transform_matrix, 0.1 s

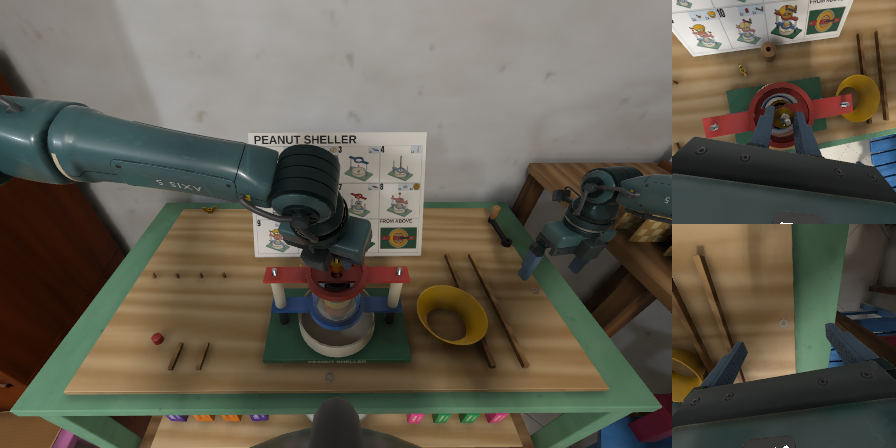R 520 -451 84, 0 0 -100, 16 -99 0, 110. L 434 -1 210, 39 -14 -91, -36 -93 -1, 27. Base. Head 0 40. Camera 114 0 550, 77 0 -64, 0 -100 0
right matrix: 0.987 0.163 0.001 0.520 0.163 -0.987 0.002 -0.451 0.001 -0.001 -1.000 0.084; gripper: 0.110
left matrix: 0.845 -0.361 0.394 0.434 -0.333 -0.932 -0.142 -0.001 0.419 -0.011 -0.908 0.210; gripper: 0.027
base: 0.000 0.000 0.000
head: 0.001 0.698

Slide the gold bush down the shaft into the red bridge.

left matrix: 0.844 -0.362 0.396 0.435 -0.332 -0.932 -0.143 -0.001 0.421 -0.011 -0.907 0.202; gripper: 0.023
head: 0.002 0.699
